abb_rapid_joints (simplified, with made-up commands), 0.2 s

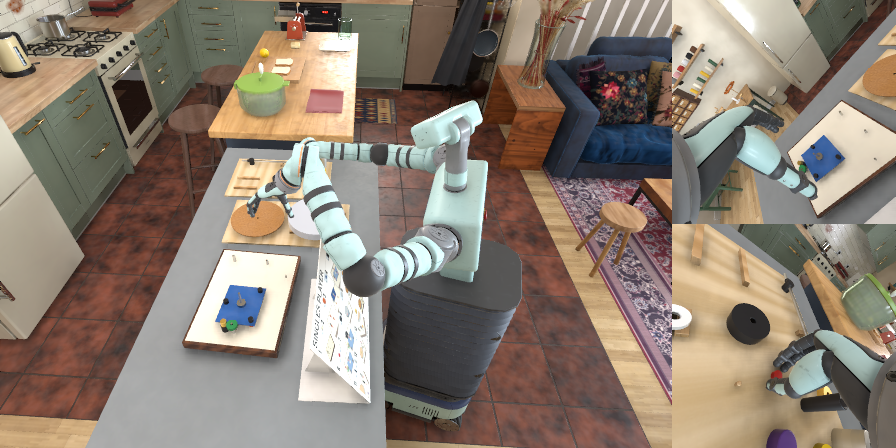R joints 70 37 -38 51 55 -85 78, 720 -310 22, 0 0 -100, 86 -51 0, 18, tips 13 23 105, 20 53 106, 5 55 106. L joints 114 89 -62 99 129 -118 87, 496 333 391, 0 0 -100, -98 -20 0, 81, tips 13 10 103, 18 -89 104, 3 -90 105. Torso joints 211. Base. Camera 92 1043 1089, 23 -70 -68, -95 -31 1
T_ROB_R: MoveAbsJ [70.4,37.3,-38.4,51.3,54.9,-84.6,77.8], v10, fine, tool0;
T_ROB_R: g_MoveTo 18.0;
T_ROB_R: Set_thumb [12.6,23.3,105.1];
T_ROB_R: Set_index [19.8,52.6,105.6];
T_ROB_R: Set_middle [5.5,55.4,105.8];
T_ROB_L: MoveAbsJ [113.7,89.0,-62.1,99.0,128.7,-117.5,86.9], v10, fine, tool0;
T_ROB_L: g_MoveTo 80.6;
T_ROB_L: Set_thumb [12.7,10.3,103.3];
T_ROB_L: Set_index [17.8,-89.0,104.3];
T_ROB_L: Set_middle [3.5,-89.5,105.3];
Set_torso [211.5];
Set_base [0.0,0.0,0.0];

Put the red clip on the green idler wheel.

T_ROB_R: Set_thumb [12.5,24.3,104.1];
T_ROB_R: Set_index [19.8,55.1,105.7];
T_ROB_R: Set_middle [5.5,54.7,104.8];
